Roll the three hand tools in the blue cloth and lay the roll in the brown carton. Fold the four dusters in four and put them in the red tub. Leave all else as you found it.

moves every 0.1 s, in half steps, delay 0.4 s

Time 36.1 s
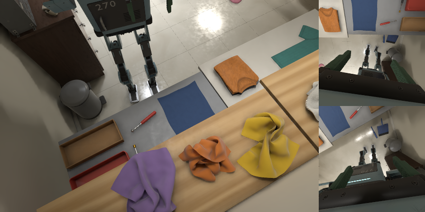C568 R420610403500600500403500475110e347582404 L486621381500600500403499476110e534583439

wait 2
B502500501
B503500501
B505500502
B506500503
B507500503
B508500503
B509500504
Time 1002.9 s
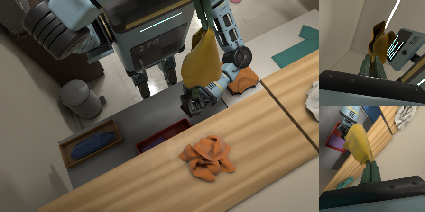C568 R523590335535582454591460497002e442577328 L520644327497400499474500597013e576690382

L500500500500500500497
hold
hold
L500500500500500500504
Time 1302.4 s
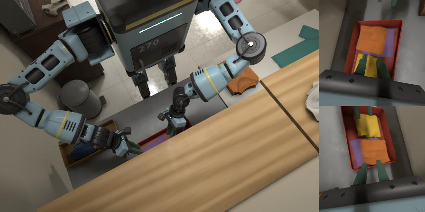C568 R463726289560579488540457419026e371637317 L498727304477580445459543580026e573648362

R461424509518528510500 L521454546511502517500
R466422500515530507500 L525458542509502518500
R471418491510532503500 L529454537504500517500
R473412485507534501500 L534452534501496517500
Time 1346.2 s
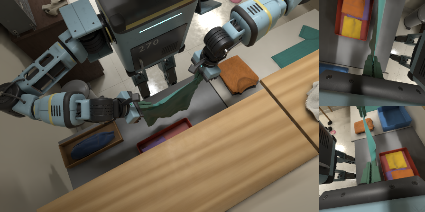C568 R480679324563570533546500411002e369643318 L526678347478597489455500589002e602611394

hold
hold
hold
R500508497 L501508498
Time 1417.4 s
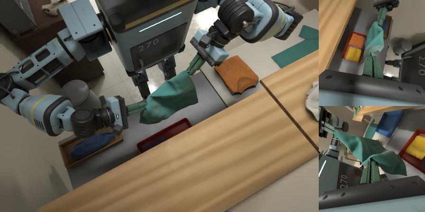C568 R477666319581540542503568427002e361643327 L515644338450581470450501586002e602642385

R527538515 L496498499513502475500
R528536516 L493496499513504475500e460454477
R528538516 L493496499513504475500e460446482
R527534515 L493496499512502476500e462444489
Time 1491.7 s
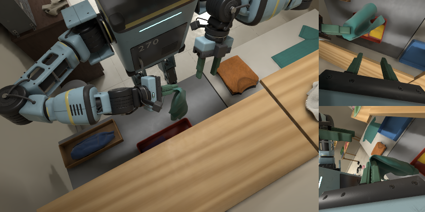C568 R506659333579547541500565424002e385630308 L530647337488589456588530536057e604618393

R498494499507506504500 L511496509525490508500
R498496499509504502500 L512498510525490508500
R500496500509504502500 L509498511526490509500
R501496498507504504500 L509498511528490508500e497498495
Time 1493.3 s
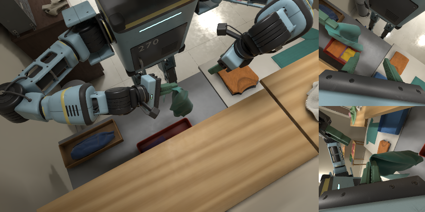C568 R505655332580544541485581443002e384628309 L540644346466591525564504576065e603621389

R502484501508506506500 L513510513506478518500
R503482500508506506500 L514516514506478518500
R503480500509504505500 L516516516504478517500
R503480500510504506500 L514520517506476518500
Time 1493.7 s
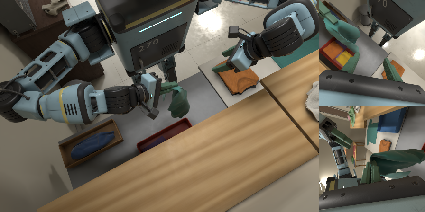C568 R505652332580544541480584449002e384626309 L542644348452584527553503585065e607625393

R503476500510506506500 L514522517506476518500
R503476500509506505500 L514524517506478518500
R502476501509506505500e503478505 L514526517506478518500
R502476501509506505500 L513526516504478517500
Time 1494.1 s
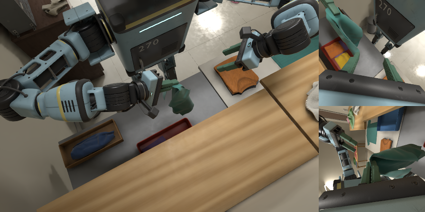C568 R506648332579545541474586456002e384624309 L545648351437575521537506593065e613631403

R503474500508504506500 L511526517504478517500
R503474500508504506500 L508526515506478518500
R503474500509506505500 L508526512506478518500
R504476501509506505500e507496498 L507526511506478518500
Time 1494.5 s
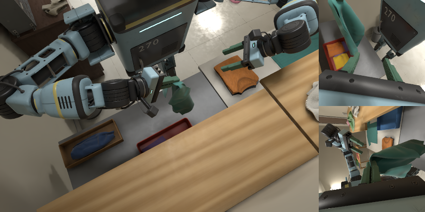C568 R506644332579545541469587463002e385620310 L548652355426566513521505598065e618638416

R504478501509504505500e505498497 L506524508506480515500
R503486500e504498498 L503514503502488510500
R500494500502502501500 L500504500500496503500
R498502499
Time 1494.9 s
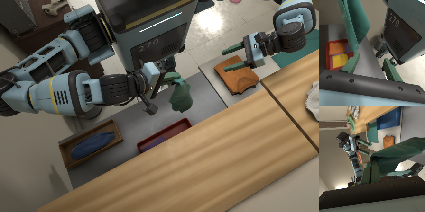C568 R507637332579546540463588470002e386616311 L551659358416554500502503600065e621644428

hold
L500498500500500500500
hold
L500500500
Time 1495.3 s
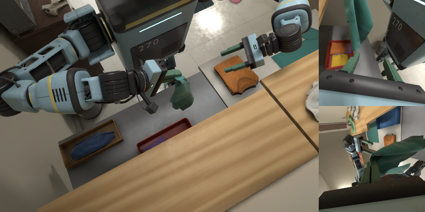C568 R507635332579547540461588474002e387616310 L551662359413549494494501600065e621646435

hold
hold
R501490498500502503500 L500510503498492509500
R503480500500506506500 L499522504496484517500
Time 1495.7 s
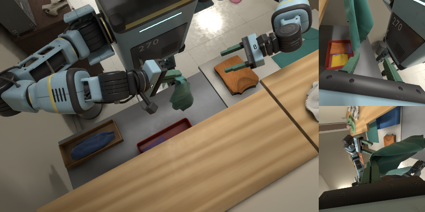C568 R507635332579547540461588474002e387616310 L551661359413549494494501600065e621646435

R506478502499506507500 L500528506495482522500
R506478502499506507500 L500528506494484523500
R504476501499508507500 L499532504491484524500
R504476498499508507500 L497534503491484524500
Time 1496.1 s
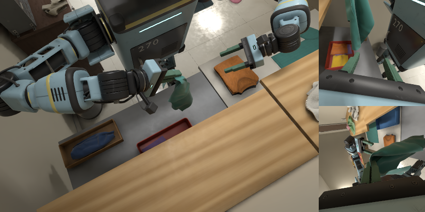C568 R507633332578548539459588475002e387615311 L551663359411545490490501599065e621646437

R504478501499506507500 L499534504494484523500
R504478501499506507500 L502532504492484522500
R504480501499506504500 L500528503493486518500
R504484501499504504500 L499522502496488515500e493520518
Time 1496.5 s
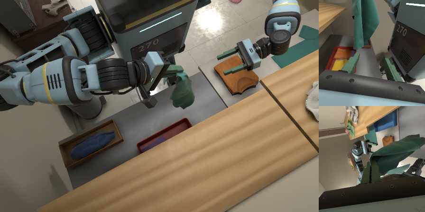C568 R508628332578553535453585476002e388609312 L551670360407528477477504597065e620651447

R503486500499504504500 L499518502497490513500e489534519
R503486500499504504500 L499518502495492512500e485546521
R504486501499504504500e510492501 L499518502494490513500e482550521
R504486501500506506500e513494497 L502520501494488516500e479550525
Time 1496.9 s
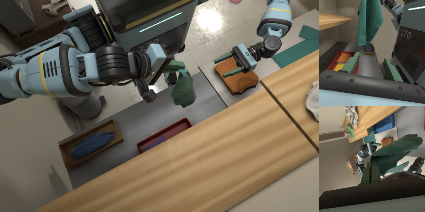C568 R509624332577556531449583478002e390604314 L551676360407513466466505594065e619654453

R504482501500506506500e513490500 L502518501495488519500e474558525
R506476502498506506500e513482503 L500516500493486520500e464566530
R507476501499506507500e516482503 L500516500492484522500e457570529
R506474502499506507500e517480504 L503512500492484522500e453568528
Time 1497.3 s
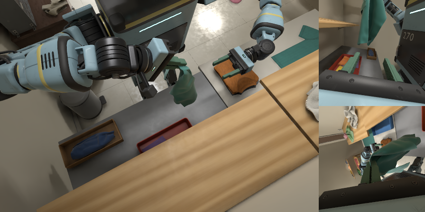C568 R510621333575559528445581479002e392601314 L551681361409501458458504591065e616663458

R507476501498506509500e520484501 L501508498491490524500e452570517
R509474502497506510500e525486498 L498502496488500524500e452572499
R507472501497506510500e526484501 L496500492488506524500e450574482
R508472499497506510500 L493500489488508524500e447574473
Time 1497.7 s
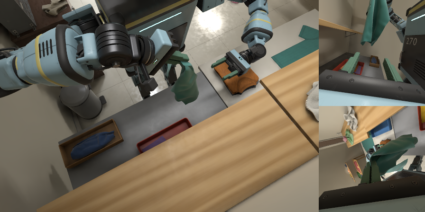C568 R511616333574562525441578481002e395598315 L551683361415487450449502586065e608677464

R510472501497506510500 L492498485487508525500e443572465
R509472502497506510500e530482502 L489496483487508525500e441566458
R509472502499506510500e531488500 L487496481485508524500e438560456
R508476499499506510500 L487498478485508524500e435556453
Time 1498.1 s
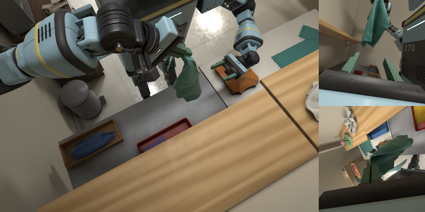C568 R513610333570569520433572482002e400595315 L551685360420465451448499585065e598692464

R508474499497504510500 L485496477488508524500e435550450
R510474501497504510500e532480509 L484496482488508524500e433546452
R510476501497506510500e535486506 L484494482487508525500e431540452
R510478501498506509500e532486506 L483492480489508525500e431534452
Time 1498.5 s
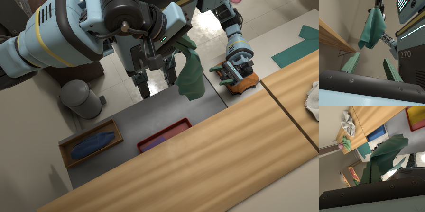C568 R515604334565574516428567484002e406590316 L549684356425448459453499588065e584707456

R509476502498504509500e530486507 L478488479489508525500e426526454
R507480501499504510500e532488506 L474488478491506526500e425522453
R507480501498504509500e530488507 L472482474491506526500e422518450
R508482499498504509500e532490506 L469482474491508526500e420512449
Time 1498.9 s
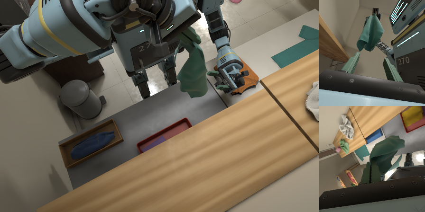C568 R517598334559580512422560486002e413586318 L546683351436429471459500591065e570717445

R509482502498504509500e531488510 L467478475489508525500e420506449
R509482502498506509500 L465478473489508525500e419500447
R506488500499504507500 L473484480493506520500e436496462
L488490490497502510500
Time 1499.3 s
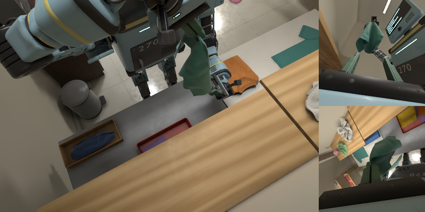C568 R519594334554584509417555487002e420583319 L540680346450416480465499594065e553723434

L498498499
hold
hold
hold
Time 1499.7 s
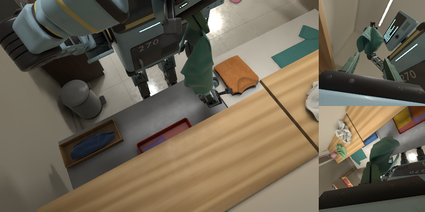C568 R520590334549587507414550489002e425580322 L533676341464407489470500595065e536723424

hold
hold
hold
hold
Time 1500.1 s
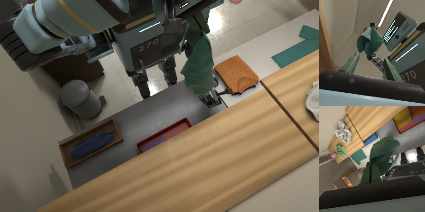C568 R520591334549587507414550489002e426580322 L533676342464407489469500595065e536723423

hold
hold
hold
hold
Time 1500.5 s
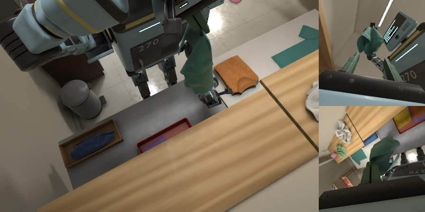C568 R520590334550587507414550489002e426580322 L533676342464407489469500595065e536723423

hold
hold
hold
hold
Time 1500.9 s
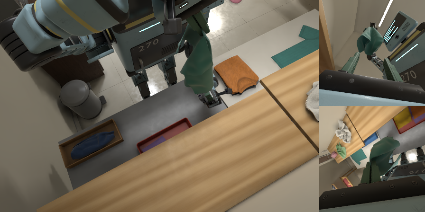C568 R520590334550587507414550489002e426580322 L533676342464407488469500595065e536723423

hold
R501500498507496501500
R503500500514492502500
R501502498519490503500
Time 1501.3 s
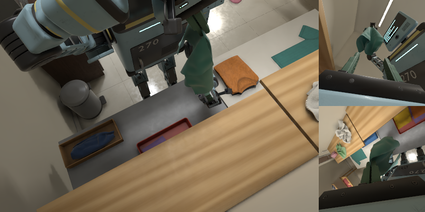C568 R520590334550587507414550489002e426580322 L533676342464407488469500595065e536723423

R500502500517490504500
R500500500516490503500
R500500503517490501500
R500500503517492501500
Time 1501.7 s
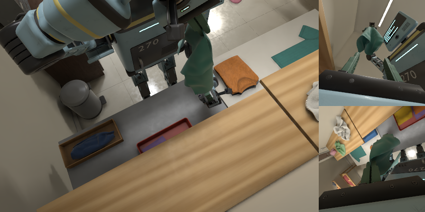C568 R521590334549586515414550490002e427582321 L533676342464407488469500595065e536723423

R500500500516490503500
R500500500517490504500
R501500498519490503500
R500500500517490501500
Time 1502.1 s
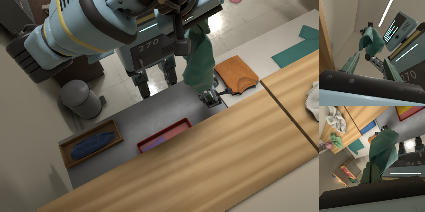C568 R521591334545584530414550490002e430585317 L533676342464407489469500595065e536723423

R500500500514492502500e520524483
R500500500509496502500
R500500500504498501500
hold
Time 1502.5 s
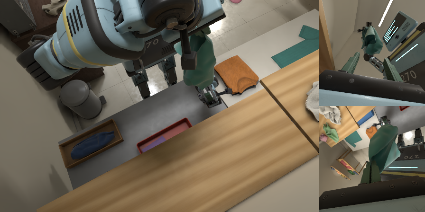C568 R521590334541580544414550490002e433589315 L533676342464407488469500595065e536723423

hold
hold
hold
hold
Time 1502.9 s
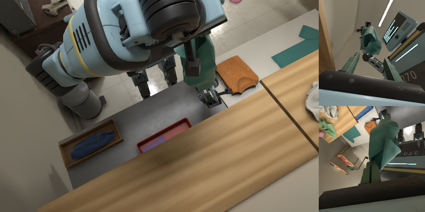C568 R520590334539578550414550490002e436592312 L533676341464407489469500595065e536723423

hold
R500500500
hold
hold
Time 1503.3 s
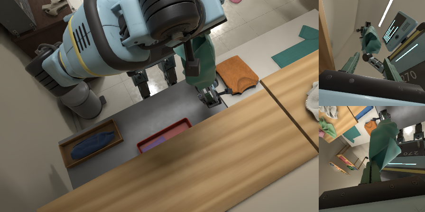C568 R520590334539578550414550490002e436592312 L533676341464407488469500595065e536723423

hold
hold
hold
hold
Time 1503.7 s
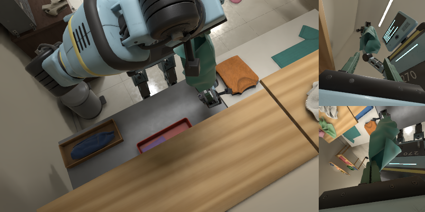C568 R520590334539578550414550490002e436592312 L533676342464407488469500595065e536723423

hold
hold
hold
hold
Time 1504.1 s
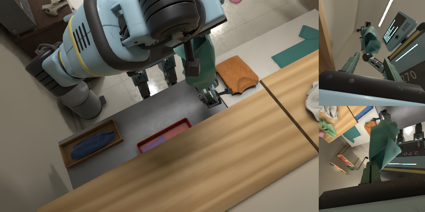C568 R520590334539578550414550490002e436592312 L533676342464407488469500595065e536723423

hold
hold
hold
hold
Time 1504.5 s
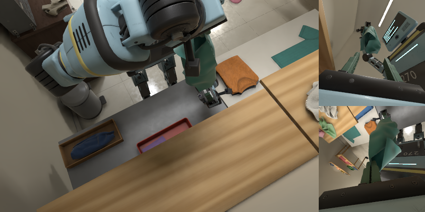C568 R520590334539578550414550490002e436592312 L533676342464407488469500595065e536723423

hold
hold
hold
hold
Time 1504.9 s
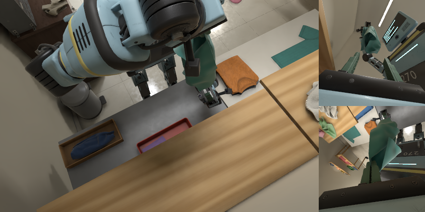C568 R520590334539578550414550490002e436592312 L533676342464407488469500595065e536723423

hold
hold
hold
hold
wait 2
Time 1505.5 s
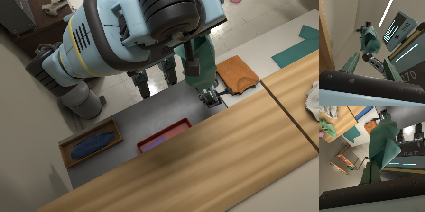C568 R520590334539578550414550490002e436592312 L533676342464407488469500595065e536723423

hold
L500490497497490500495
L500480494494480500500e496496499
L500476494493476499495e504498501
L500478494493476499495e500498500
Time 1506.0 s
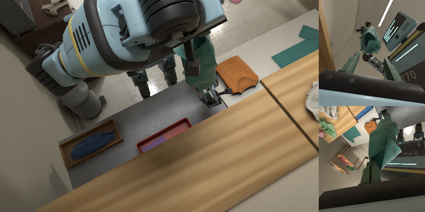C568 R520590334539578550414550490002e436592312 L533676342464407488469500595065e536723423

L498480496493476502500e499500502
L498474496493476502495e503500500
L500476494494476500500e498500499
L500476494493476499495e498500496
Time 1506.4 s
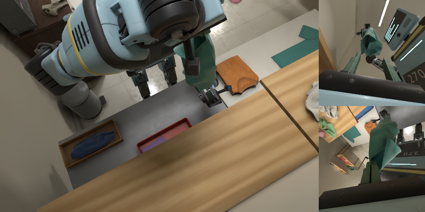C568 R520590334539578550414550490002e436592313 L533672341465407488458504591059e535723423

L500476494493476499500e505500497
L500478494493476502495e507500498
L498478496493476502500e498498496
L498478496493478499495e497498495
